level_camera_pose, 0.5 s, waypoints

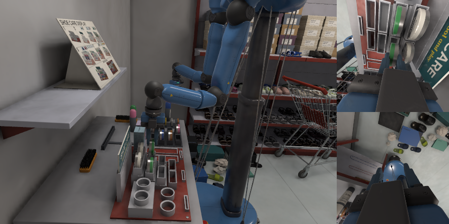R 78 495 1723, -1 100 0, 78 1 62, 59. L -45 450 849, -1 100 0, -100 -1 -1, 21. Base. Camera 1421, 2 35 94, 100 -5 0
R520624681499600500578501562059 L489612462499600500400499499021 B500500500

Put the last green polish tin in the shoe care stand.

L489614462500600500400500499012
